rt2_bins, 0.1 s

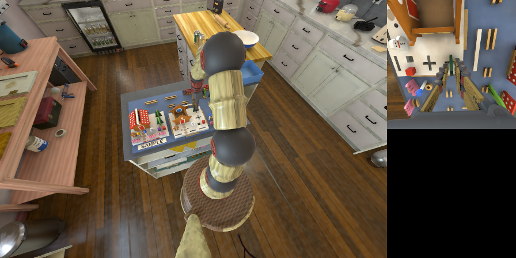R 508 -255 82, 1 0 -100, 94 -35 1, 16. Base. Camera 29 147 836, 39 -31 -87, -62 -79 0

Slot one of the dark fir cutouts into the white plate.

0 127 128 128 128 128 128 217 128 128 128
